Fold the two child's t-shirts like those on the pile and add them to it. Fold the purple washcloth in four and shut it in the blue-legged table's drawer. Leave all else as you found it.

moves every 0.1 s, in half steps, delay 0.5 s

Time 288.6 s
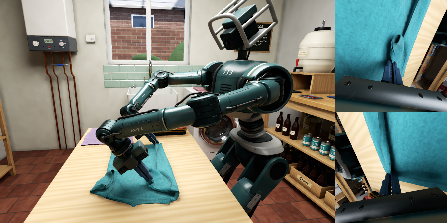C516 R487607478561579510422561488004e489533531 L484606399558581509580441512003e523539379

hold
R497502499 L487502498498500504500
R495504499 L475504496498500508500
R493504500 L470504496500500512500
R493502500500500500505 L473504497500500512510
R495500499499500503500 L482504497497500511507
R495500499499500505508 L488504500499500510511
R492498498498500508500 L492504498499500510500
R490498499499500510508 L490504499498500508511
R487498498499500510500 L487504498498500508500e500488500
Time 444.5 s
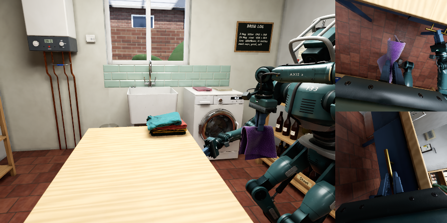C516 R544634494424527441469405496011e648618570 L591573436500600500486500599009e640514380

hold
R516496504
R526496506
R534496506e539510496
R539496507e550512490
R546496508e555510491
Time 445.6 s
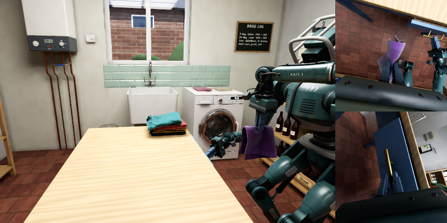C516 R554634495424527441469405496011e660622567 L591573436500600500486500599009e640514380

R559494510501500502500e565496497
R560494512e564492500
R559494510e563488501
R557494511e563486498
R554494510
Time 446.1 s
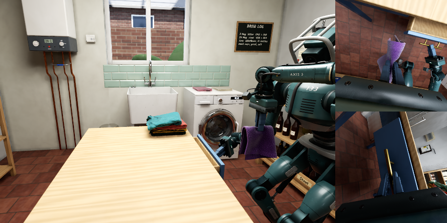C516 R567634497424527441469405496011e675622567 L591573436500600500486500599009e640514380

R553494511
R547494510e550482506
R543494510e547484498
R540494509
R535492508
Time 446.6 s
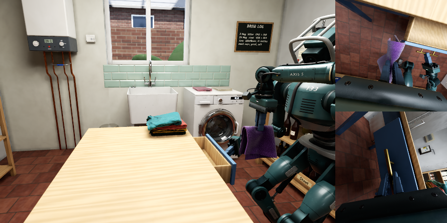C516 R581634499424527441469405496011e690620566 L591573436500600500486500599009e640514380

R530492508
R525494507
R517494506
hold
hold
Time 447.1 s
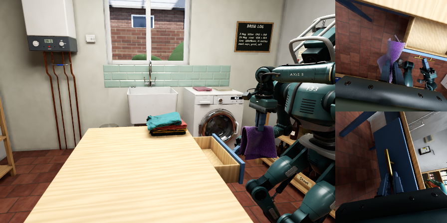C516 R591634501424527441469405496011e700616567 L591573436500600500486500599009e640514380

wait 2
R510494506 L496502500
R515494505 L491506501498500501500
R517496506 L488510500
R519496505 L487512501497500499500
R520496507 L484512500497500499500
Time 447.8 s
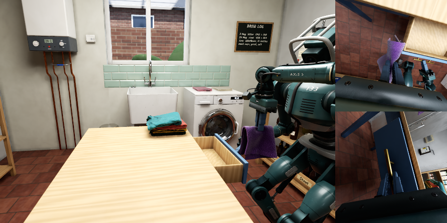C516 R593634501424527441469405496011e702615568 L591573436500600500486500599009e640514380

R523496508 L484514500
R522496506 L484514500498500501500
R520496507 L483516503496498500500
R516496507 L481518504
R513496506 L481520504496500500500
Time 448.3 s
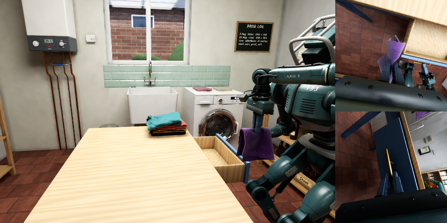C516 R596634501424527441469405496011e704614569 L588576436501600498486502599009e638515381

L481520504
L482520506496500500500
L483524507496500500500
L483526510496500500500
L481528511496500500500
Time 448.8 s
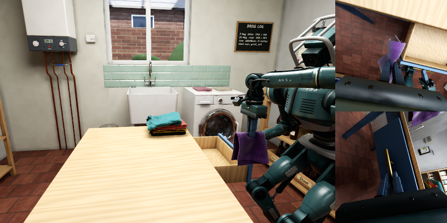C516 R599634502424527441469405496011e707611570 L583581436501600495485505599009e633517385

L480530514493500500500e476504530
L479532516493500500500
L480532518493500500500
L484534521
L486534524494500501500
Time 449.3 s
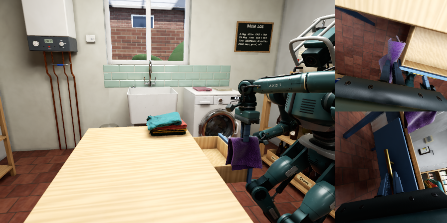C516 R600634502424527441469405496011e707611571 L577588439501600491485509599009e628519390

L489530525493500500500
L493530527493500500500
L495528531493500500500
L497526534493500500500
L496526537493500500500
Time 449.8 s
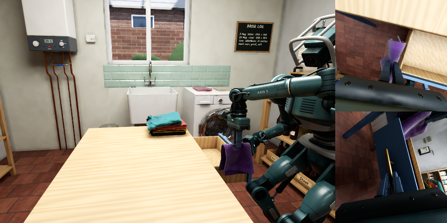C516 R600634502424527441469405496011e707611571 L572597444502599485485515598009e621523399

L494526538493500500500e482512549
L494524541e483510551
L495522540496500500500e485516546
L498514524496500500500e491512528
L501504509
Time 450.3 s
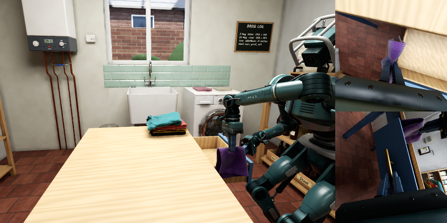C516 R600634502424527441469405496011e707611571 L571605452503598479485521597009e615527409

hold
hold
hold
L498510517497500499500
L496522533495500499500
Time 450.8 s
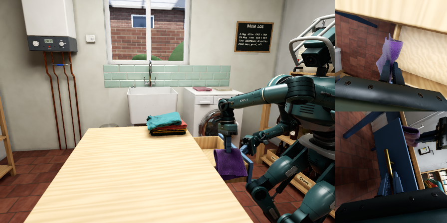C516 R600634502424527441469405496011e707611571 L570610459504597475486525596009e612530419

L495528540
L495526535
L497528534
L496528537
L495528535
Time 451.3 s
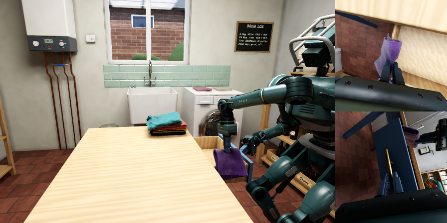C516 R600634502424527441469405496011e707611571 L569612463504596474486527595009e611532423

L497528534
L496526533
L495526531
L495526528
L497524527
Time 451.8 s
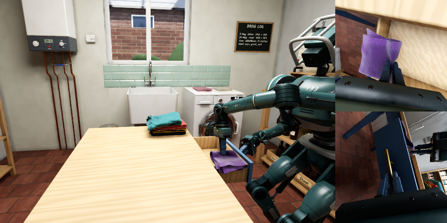C516 R600634502424527441469405496011e707611571 L568620472505596473486527595009e609540433

L497524527
L496524525
L498524524
L499522522
L498518520499500503500e506528522
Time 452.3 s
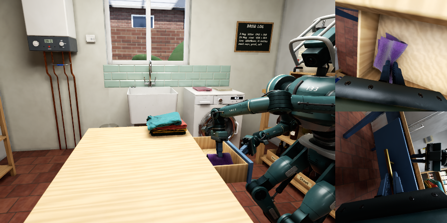C516 R600634502424527441469405496011e707611571 L566627480505596473486527595009e609547442

L498516520e506532522
L498514520
L498512517
L497510515
L498510513
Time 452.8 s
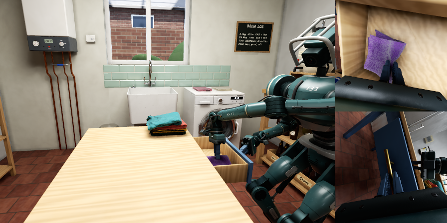C516 R600634502424527441469405496011e707611571 L566633486504596473486528595009e611554449

L499508514e509524520
L499506514e512530514
L500504516501502502500e510542510
L501504509e512548505
L500504500500498500500e511534503
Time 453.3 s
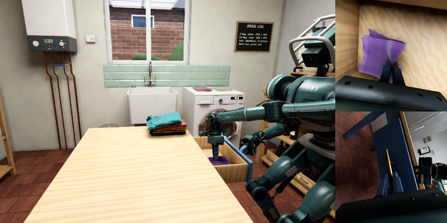C516 R600634502424527441469405496011e707611571 L565637491504596473486527595009e613559456

L498500497e503514505
Le499502503
hold
hold
hold
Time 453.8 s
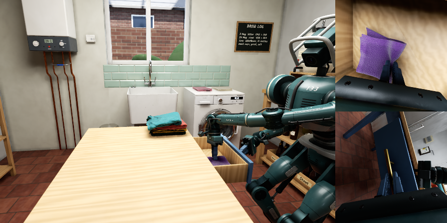C516 R600634502424527441469405496011e707611571 L565638493504596473486527595009e616569458

hold
L500498500500500500510
L501498502500500500515
L501496502
L501496502500500500507
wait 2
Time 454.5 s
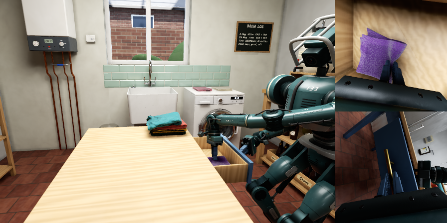C516 R600634502424527441469405496011e707611571 L565638493504596473485527595009e616569458

hold
L501494502501500502503
L501488502505500501500e489492476
L503484501507500500500
L503482501507500500500
L504480502510500501500
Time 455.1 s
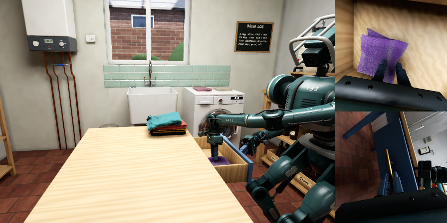C516 R600634502424527441469405496011e707611571 L565638493504596473485527595028e616569458

L504476502510500501503
L504472500513500502500
L505470501513500502500
L504466495513500502500
L505462493513500502500
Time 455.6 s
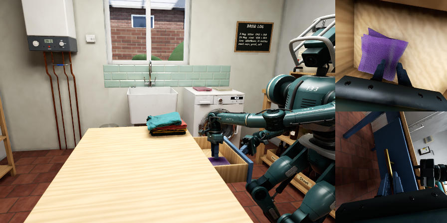C516 R600634502424527441469405496011e707611571 L565634494503598479485522596031e614568450

L506460483513500502500
L508460477512500500500e495484443
L507460473513500499500e499486438
L509458472514500501500
L509460472513500502500
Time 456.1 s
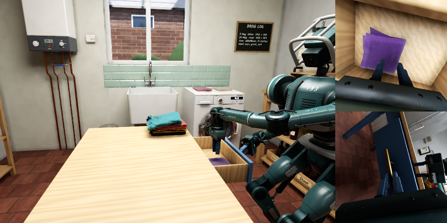C516 R600634502424527441469405496011e707611571 L566626493501599490485510598034e611566438

L508464474510500501500
L508466474507500500500
L508468474507500500500
L508472477505500501500
L508474477504500500500
